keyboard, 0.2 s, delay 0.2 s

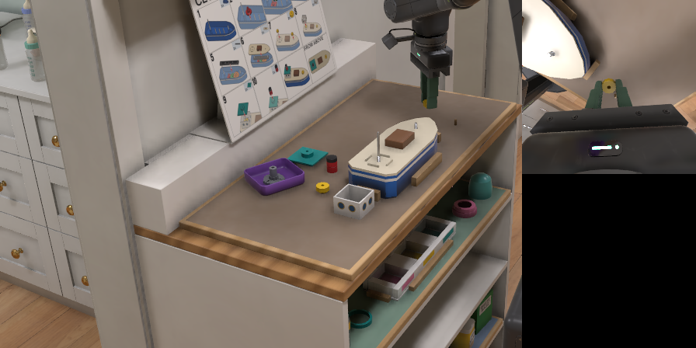R 302 765 1728, 0 100 0, -20 0 98, 23. Base. Camera 857, -4 47 88, 100 8 0

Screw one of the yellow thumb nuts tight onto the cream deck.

> a9 r10 s19 q22 x23
